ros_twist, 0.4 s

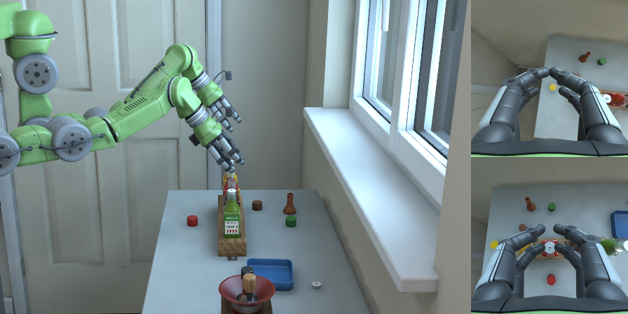R 614 292 186, 60 18 -78, 28 -96 0, 12, tips 18 -14 147, 18 14 147, -18 16 147, -18 -16 147. L 550 509 239, 56 24 -79, 39 -92 0, 0, tips 18 6 145, 18 -7 145, -18 -24 147, -18 24 147. Base. Camera 1005 -1178 719, -24 92 -32, 97 26 1

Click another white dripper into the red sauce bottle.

right_twist: {linear: {x: -0.001, y: 0.001, z: -0.016}, angular: {x: 0.00, y: 0.00, z: 0.00}}
right_gripper: {position: 0.012}
right_thumb: {thumb_x: 0.000, thumb_y: 0.000, thumb_z: 0.000}
right_index: {index_x: 0.000, index_y: 0.000, index_z: 0.000}
right_middle: {middle_x: 0.000, middle_y: -0.002, middle_z: -0.002}
right_ring: {ring_x: 0.000, ring_y: 0.003, ring_z: -0.003}
left_twist: {linear: {x: 0.000, y: 0.000, z: 0.000}, angular: {x: 0.00, y: 0.00, z: 0.00}}
left_gripper: {position: 0.000}
left_thumb: {thumb_x: 0.000, thumb_y: 0.000, thumb_z: 0.000}
left_index: {index_x: 0.000, index_y: 0.000, index_z: 0.000}
left_middle: {middle_x: 0.000, middle_y: 0.000, middle_z: 0.000}
left_ring: {ring_x: 0.000, ring_y: 0.000, ring_z: 0.000}
cmd_vel: {linear: {x: 0.000, y: 0.000}, angular: {z: 0.000}}
